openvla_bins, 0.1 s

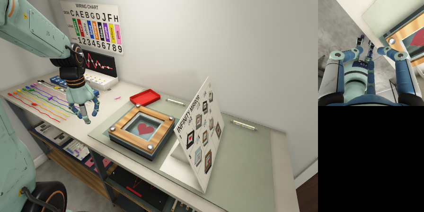R -292 43 614, -3 80 60, 99 10 -9, 39, tips 0 -30 147, 23 13 147, -23 13 147. Base. Camera 1445, 3 -79 -61

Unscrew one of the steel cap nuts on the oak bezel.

139 127 132 126 161 151 51 128 128 130 138 133 132 118 133 132 128 128 128
